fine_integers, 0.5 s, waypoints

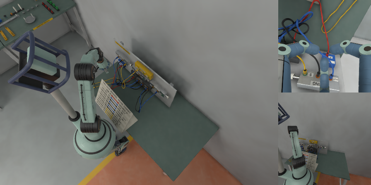R 370 363 1011, 11 -5 -99, 29 96 -2, 23, tips 0 -20 133, 17 10 132, -17 10 132. Base. Camera 39 -457 2278, 28 32 -90, 73 -68 -2
37012,36260,101059,4426,29911,-541,2349,0,-1961,13258,1727,961,13212,-1737,963,13227,0,0,0

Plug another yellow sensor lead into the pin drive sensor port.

37058,36192,101094,4368,29880,-574,2356,0,-1993,13217,1798,973,13243,-1732,951,13233,91,3724,-16
